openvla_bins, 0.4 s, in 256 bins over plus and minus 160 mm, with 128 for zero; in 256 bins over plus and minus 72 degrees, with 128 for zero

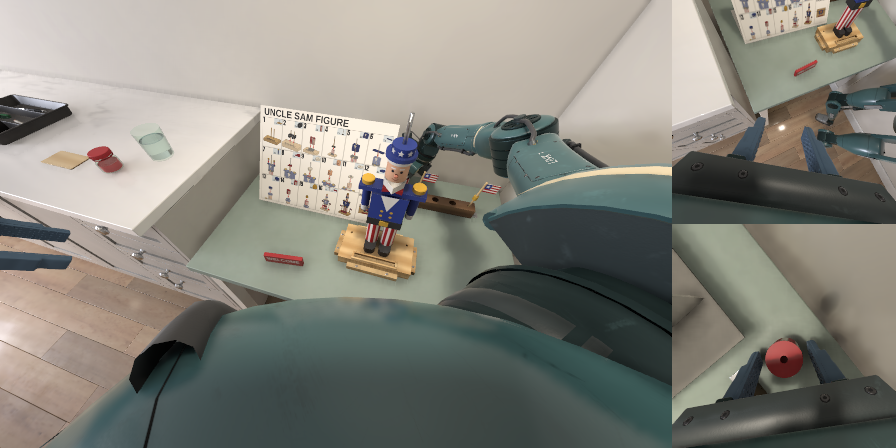R 248 -164 828, -21 43 88, 68 -58 45, 62. L -426 37 342, 44 23 87, 62 62 -48, 51. Base. Head -29 52. Camera 574, 0 -62 -78

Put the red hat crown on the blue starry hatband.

128 128 128 128 128 128 44 128 128 128 128 128 128 118 128 128 128 128 128
